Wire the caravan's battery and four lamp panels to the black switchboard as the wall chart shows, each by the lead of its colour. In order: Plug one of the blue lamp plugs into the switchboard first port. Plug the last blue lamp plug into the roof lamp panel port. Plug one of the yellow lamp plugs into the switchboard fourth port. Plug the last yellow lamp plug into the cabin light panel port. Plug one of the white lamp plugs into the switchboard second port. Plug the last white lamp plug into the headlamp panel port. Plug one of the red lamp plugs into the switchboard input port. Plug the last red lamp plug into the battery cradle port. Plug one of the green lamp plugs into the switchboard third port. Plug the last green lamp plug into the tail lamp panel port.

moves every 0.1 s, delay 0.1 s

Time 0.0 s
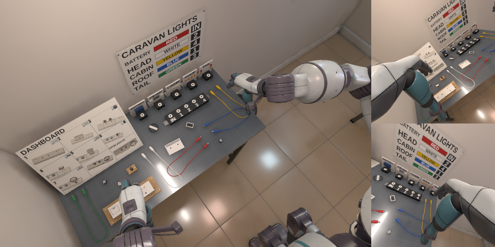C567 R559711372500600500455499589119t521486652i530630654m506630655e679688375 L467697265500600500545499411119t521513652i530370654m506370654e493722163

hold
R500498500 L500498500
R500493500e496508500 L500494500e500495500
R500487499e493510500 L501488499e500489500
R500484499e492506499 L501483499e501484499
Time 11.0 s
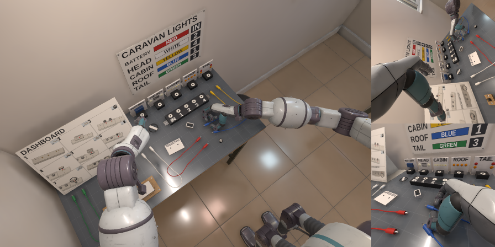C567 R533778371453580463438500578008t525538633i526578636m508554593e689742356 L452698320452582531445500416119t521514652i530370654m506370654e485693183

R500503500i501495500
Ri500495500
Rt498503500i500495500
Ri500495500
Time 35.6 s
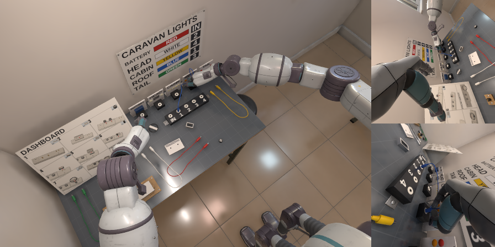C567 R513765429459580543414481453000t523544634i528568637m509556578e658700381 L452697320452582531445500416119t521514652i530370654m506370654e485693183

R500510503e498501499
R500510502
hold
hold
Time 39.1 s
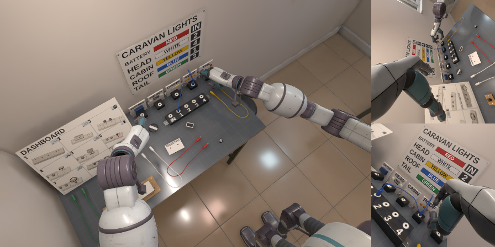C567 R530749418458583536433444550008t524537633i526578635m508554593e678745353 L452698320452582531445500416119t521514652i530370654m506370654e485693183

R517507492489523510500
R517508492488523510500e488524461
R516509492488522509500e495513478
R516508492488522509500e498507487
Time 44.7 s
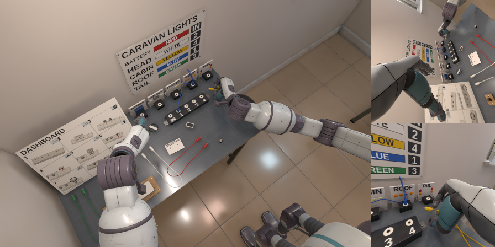C567 R542762415462584539517465592000t524543634i527568636m508556578e670749348 L452698320452582531445500416119t521514652i530370654m506370654e485693183

R498483499512479487500t502510495i502492495
R497481499512479487500i502491495
R497482499512479486500
R496482499512479486500
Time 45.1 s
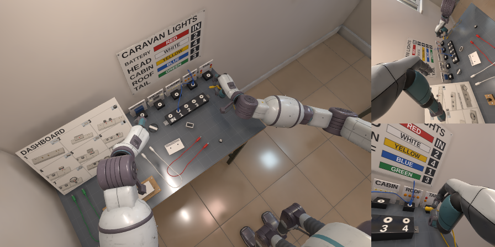C567 R541754415467583544481448583000t524543634i528568636m508556578e679740358 L452698320452582531445500416119t521514652i530370654m506370654e485693183

R495482498513479487500e516470526
R494482497513479487500
R493483496512480486500
R490485495512479486500
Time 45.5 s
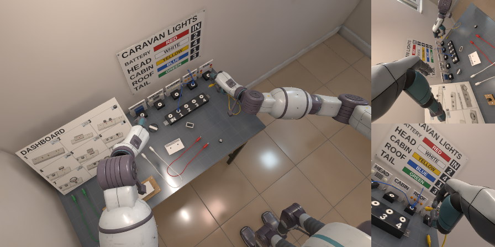C567 R539747414471580551447441561000t524543634i528568636m508556578e685728368 L452698320452582531445500416119t521514652i530370654m506370654e485693183

R487489493512479486500
R486494492512479486500e499466521
R485498491512479486500e496465520
R485501491512479486500e494465518
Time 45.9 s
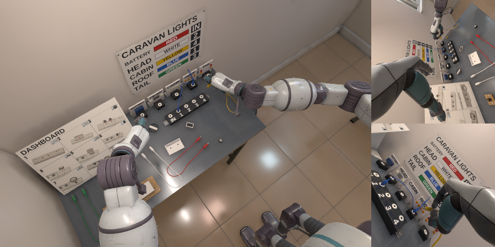C567 R534742412472576558420447530000t524543634i528568636m508556578e686715377 L452698320452582531445500416119t521514652i530370654m506370654e485693183

R485505490511479486500e492466516
R488509491511480486500e491465515
R491513494512480486500
R493515497512479486500
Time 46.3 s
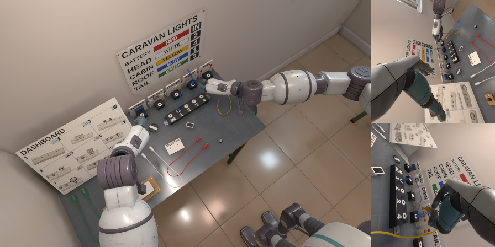C567 R528744408470571563407464496000t524543634i528568636m508556578e683702384 L452698320452582531445500416119t521514652i530370654m506370654e485693183

R495517500511479485500
R496517502511480485500
R497516503510482487500
R498516504508486490500
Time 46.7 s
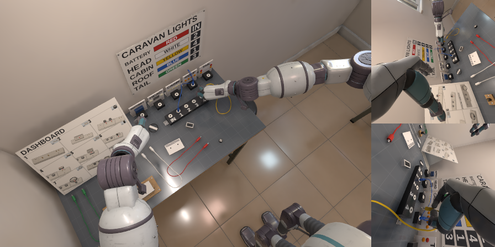C567 R526751408465565567408488463000t524543634i528568636m508556578e677685389 L452698320452582531445500416119t521514652i530370654m506370654e485693183

R498517504504492494500
R498518503
R499512503t501509496
R499504501t501506497i501494497
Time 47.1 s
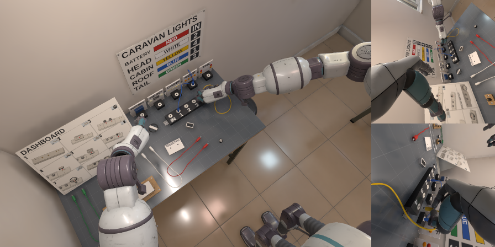C567 R525758410462564567413500451000t524543634i528568636m508556578e672678390 L452698320452582531445500416119t521514652i530370654m506370654e485693183

Rt500505498i500495498
hold
hold
R499501498t501507497i501494497m500500501
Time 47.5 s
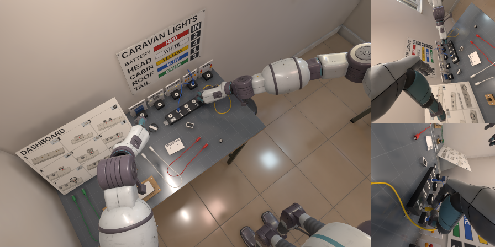C567 R524759410462564567413500451000t524543634i527568636m508556578e671679390 L452698320452582531445500416119t521514652i530370654m506370654e485693183

R498501497501500499500t501510496i502491495
R498501498t501511495i502490494
hold
hold
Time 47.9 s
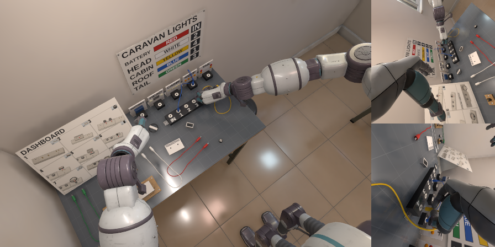C567 R524759409463564568413501451000t524543634i527568636m508556579e670679390 L452698320452582531445500416119t521514652i530370654m506370654e485693183

Rm500500499
hold
R499502499501500502500
R498503500502500504500
R499504500502500503500t502512494i503489493
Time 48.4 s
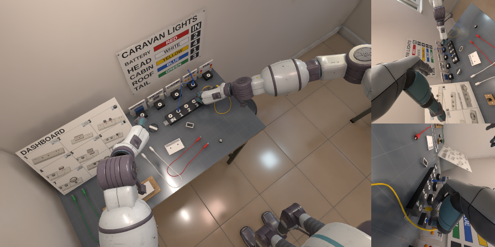C567 R523760409462563568413500451000t524543634i527568636m508556578e671680389 L452698320452582531445500416119t521514652i530370654m506370654e485693183

R500502501t502511495i502490494
R500504499
R500505500
R500505500
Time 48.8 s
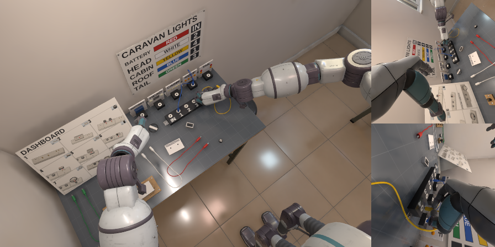C567 R523761409461561569413499451000t524543634i527567636m508556578e672685388 L452698320452582531445500416119t521514652i530370654m506370654e485693183

R500505500e498501500
R500505499
R500505499t502513493i502488493
R500505500t503515492i503486492
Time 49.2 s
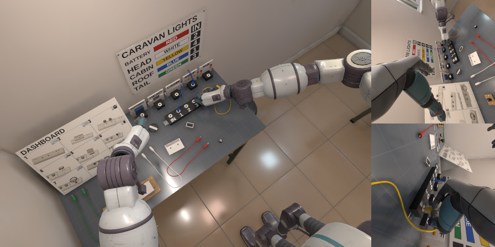C567 R523763409460561569413499451000t523543634i527567636m508556578e672686388 L452698320452582531445500416119t521514652i530370654m506370654e485693183

Rt503517491i503484491
Rt504519490i504483489
Rt504521489i504481488
Rt504522488i504480487
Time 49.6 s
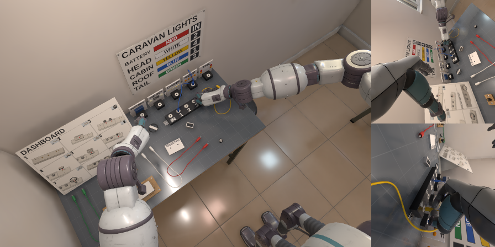C567 R523763409460561569413499451000t523543634i527567636m508556578e672686388 L452698320452582531445500416119t521514652i530370654m506370654e485693183

hold
R501505501
R501507502
R502509502
R502510502
R503511502
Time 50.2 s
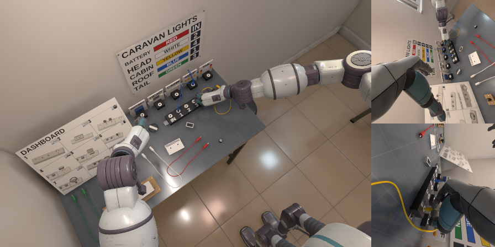C567 R523763409460560569413499451000t523544634i527568636m508556578e672687388 L452697320452582531445500416119t521514652i530370654m506370654e485693183

R503511502
R502509503
R502508504
R501508504
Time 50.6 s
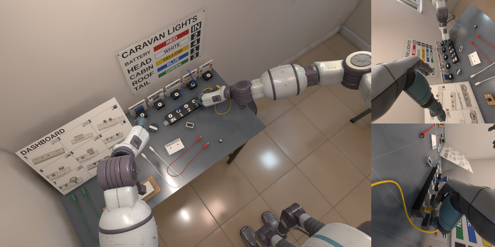C567 R523764409460561569413499450000t522544634i527568636m508556578e672688388 L452698320452582531445500416119t521514652i530370654m506370654e485693183

hold
R501508503
R501508502
hold
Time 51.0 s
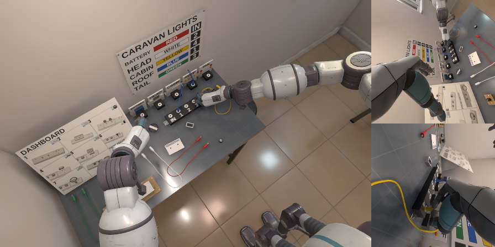C567 R523765409460561569413499451000t522544634i527568636m508556578e672688388 L452697320452582531445500416119t521514652i530370654m506370654e485693183

hold
hold
R502506502t504520489i504482488m500500501
R502503502t503510494i502493494m500499506
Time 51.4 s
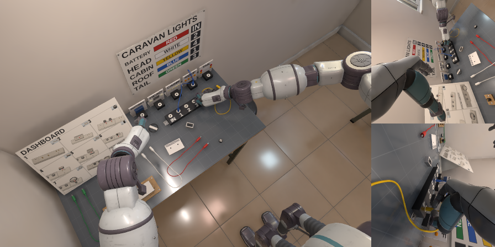C567 R523765409460561569413499451000t522544634i527568636m508556578e672688388 L452697320452582531445500416119t521514652i530370654m506370654e485693183

R501502502t502498498i499506498m500498510
R501501502t502494499i499511499m500500508
R501500500t501492500i498511500m500501508
Rt500494501i499507501m500500506
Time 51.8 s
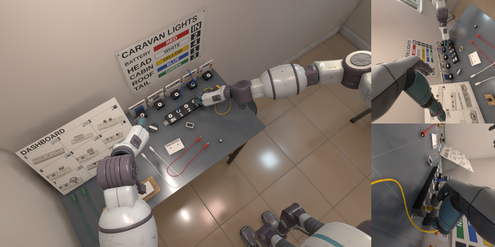C567 R524765410461561569413499451004t524541633i527576635m508554588e672687388 L452698320452582531445500416119t521514652i530370654m506370654e485693183

Rt500498500i500501500
Ri500499500
hold
hold
R505496493
